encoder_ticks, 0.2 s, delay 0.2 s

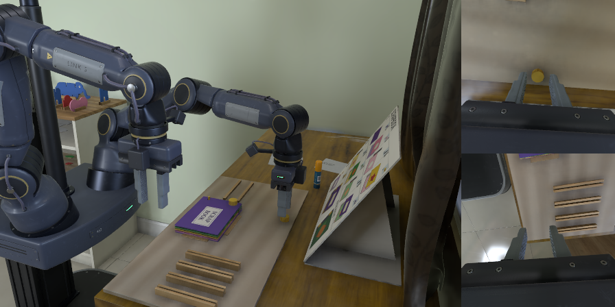R joints -34 20 -35 88 -9 77 96, 459 -238 160, -1 0 -100, 100 -6 -1, 36. L joints -19 71 -3 27 -17 88 19, 659 35 44, 0 0 -100, 1 100 0, 36. Torso joints 337. Base. Camera 838 -817 510, -33 88 -35, 93 36 1
1662,2273,1648,3046,1942,2919,3138,36,1829,2858,2019,2355,1857,3052,2268,36,337,0,0,2048

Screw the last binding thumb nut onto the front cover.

1662,2273,1648,3046,1942,2919,3138,36,1836,2873,2018,2361,1857,3028,2268,36,337,0,0,2048
